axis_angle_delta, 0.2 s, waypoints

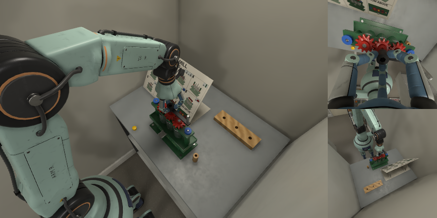R 438 77 1105, 1 -4 -100, -27 -96 4, 23, tips 0 -19 145, 18 10 146, -17 10 145. Base. Camera 193 -245 1659, 32 48 -82, 77 -63 -7

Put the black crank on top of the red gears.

position: 0.0 0.0 -0.4; rotation: -0.73 -0.68 -0.11 0.1; gripper: 0.8; thumb: 0.0 1.5 -0.7; index: -2.0 -1.2 -1.2; middle: 1.9 -1.1 -1.2
base: 0.0 0.0 0.0
